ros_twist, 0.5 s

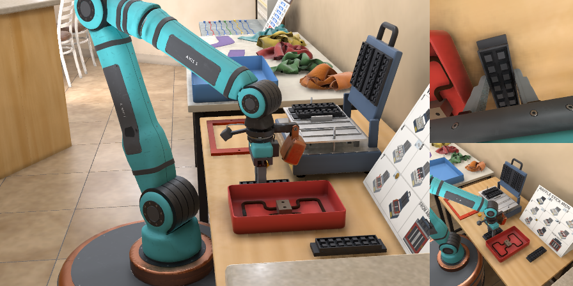R 363 -76 19, 0 0 -100, -42 91 0, 42. Camera 764 -1367 639, -35 87 -35, 93 36 -3

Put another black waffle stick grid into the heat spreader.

twist: {linear: {x: 0.003, y: 0.024, z: 0.152}, angular: {x: 0.00, y: 0.00, z: 0.00}}
gripper: {position: 0.032}
